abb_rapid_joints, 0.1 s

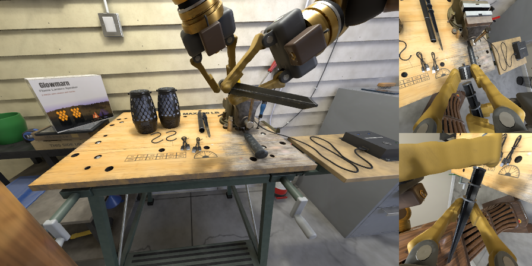R joints 86 2 96 73 131 70 -159, 381 171 207, -52 59 -61, 41 -45 -79, 9. L joints 160 20 11 136 60 22 -20, 446 230 215, 57 -3 -82, 59 -67 44, 22. Torso joints 379. Camera 158 59 252, 68 57 -46, 64 -77 -1
T_ROB_R: MoveAbsJ [85.6,2.4,95.9,73.1,130.5,70.1,-158.9], vmax, fine, tool0;
T_ROB_R: g_MoveTo 9.3;
T_ROB_L: MoveAbsJ [160.0,20.0,11.4,136.0,59.7,22.3,-20.4], vmax, fine, tool0;
T_ROB_L: g_MoveTo 22.4;
Set_torso [379.2];

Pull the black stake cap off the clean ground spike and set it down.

T_ROB_R: MoveAbsJ [85.5,2.8,95.9,73.8,130.5,69.9,-158.8], vmax, fine, tool0;
T_ROB_R: g_MoveTo 0.1;
T_ROB_L: MoveAbsJ [159.5,20.1,9.9,134.1,59.6,20.9,-21.7], vmax, fine, tool0;
T_ROB_L: g_MoveTo 0.2;
